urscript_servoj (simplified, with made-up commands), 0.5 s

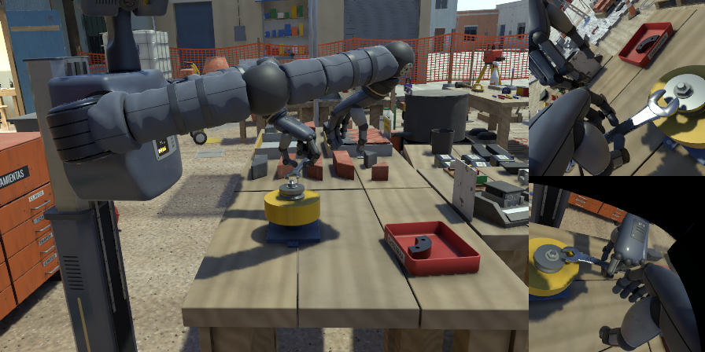R joints 100 -11 -93 27 136 -107 -101, 542 77 189, -1 0 -100, -84 54 1, 52, tips 15 13 124, 21 80 125, 4 80 125, -13 81 122, -28 83 109. L joints 104 47 -99 138 57 -78 86, 432 107 126, 5 -1 -100, -98 19 -5, 6, tips 18 -31 107, 19 -60 108, 7 -45 63, -10 -42 56, -22 -42 51. Torso joints 641. Base. Camera 509 -911 415, -16 94 -29, 99 15 -5
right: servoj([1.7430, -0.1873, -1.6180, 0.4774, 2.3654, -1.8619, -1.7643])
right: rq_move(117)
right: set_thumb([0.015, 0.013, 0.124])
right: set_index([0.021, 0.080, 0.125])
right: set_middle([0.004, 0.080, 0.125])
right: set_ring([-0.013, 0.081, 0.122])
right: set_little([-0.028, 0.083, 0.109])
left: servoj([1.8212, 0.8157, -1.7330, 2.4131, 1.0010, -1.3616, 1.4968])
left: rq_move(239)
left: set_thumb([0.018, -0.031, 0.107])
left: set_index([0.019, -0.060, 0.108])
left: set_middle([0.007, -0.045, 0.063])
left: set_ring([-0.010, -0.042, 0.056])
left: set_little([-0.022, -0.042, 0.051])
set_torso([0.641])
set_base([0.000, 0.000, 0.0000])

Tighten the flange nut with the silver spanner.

right: servoj([1.7433, -0.2128, -1.6198, 0.4363, 2.3583, -1.8783, -1.7867])
right: rq_move(118)
right: set_index([0.020, 0.080, 0.125])
right: set_little([-0.027, 0.082, 0.109])
left: servoj([1.8132, 0.8188, -1.7385, 2.4169, 0.9873, -1.3583, 1.4989])
left: rq_move(255)
left: set_thumb([0.018, -0.037, 0.103])
left: set_index([0.020, -0.052, 0.103])
left: set_middle([0.007, -0.044, 0.063])
left: set_little([-0.021, -0.041, 0.051])
set_base([0.000, 0.000, -0.0004])
